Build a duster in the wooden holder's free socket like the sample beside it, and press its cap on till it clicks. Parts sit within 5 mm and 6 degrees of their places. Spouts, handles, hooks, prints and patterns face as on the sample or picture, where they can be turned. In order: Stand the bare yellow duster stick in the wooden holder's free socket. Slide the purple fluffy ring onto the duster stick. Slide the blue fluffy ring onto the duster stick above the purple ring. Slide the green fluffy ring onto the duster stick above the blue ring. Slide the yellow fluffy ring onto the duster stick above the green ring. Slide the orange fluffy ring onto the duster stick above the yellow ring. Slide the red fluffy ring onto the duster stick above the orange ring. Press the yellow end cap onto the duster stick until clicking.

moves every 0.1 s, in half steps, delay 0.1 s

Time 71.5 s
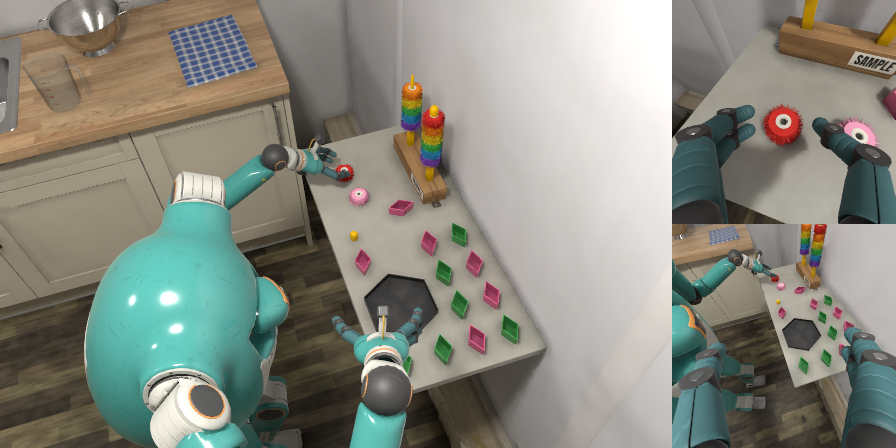C552 R503751390498559581600502501126t500425646i512574647m488574647e479758286 L482828561567562542553500415063t500541645i512460646m488460646e383813500

L514544508t500496500i500504500m500504500
L510536504t500495500i500505500m500505500
L503522503501500501500t500495500
Lt500495500i500505500m500505500
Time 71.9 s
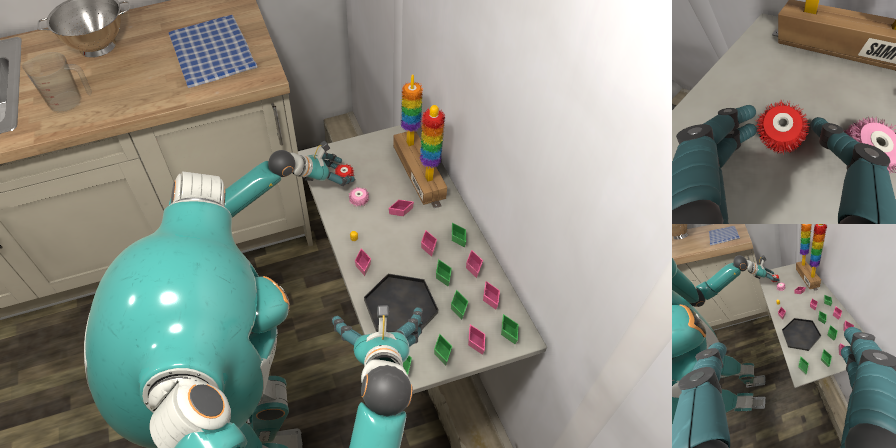C552 R503751390498559581600502501126t500425646i512574647m488574647e479758286 L485835563567562542553500415057t500537645i512463646m488463646e385815498

L500504500t500495500i500505500m500505500
Lt500495500i500505500
Lt500495500i500505500
L501504499499500499500t500501500i500499500m500504500
